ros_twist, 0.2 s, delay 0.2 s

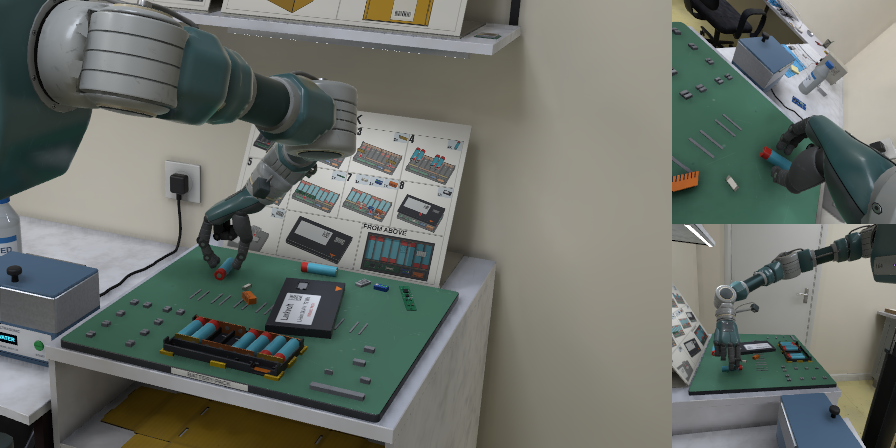R 587 4 38, -1 1 -100, -15 99 1, 25, tips 15 28 124, 24 67 125, 6 67 125, -10 40 65, -21 39 59. Base. Camera -780 -726 677, 88 34 -34, 37 -93 4

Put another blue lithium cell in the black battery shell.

twist: {linear: {x: 0.000, y: 0.002, z: -0.010}, angular: {x: 0.00, y: 0.00, z: 0.00}}
gripper: {position: 0.024}
thumb: {thumb_x: -0.001, thumb_y: -0.045, thumb_z: 0.010}
index: {index_x: 0.002, index_y: 0.019, index_z: 0.006}
middle: {middle_x: 0.000, middle_y: 0.014, middle_z: 0.005}
ring: {ring_x: -0.002, ring_y: 0.000, ring_z: 0.016}
little: {little_x: 0.002, little_y: 0.000, little_z: 0.011}
cmd_vel: {linear: {x: 0.000, y: 0.000}, angular: {z: 0.00}}
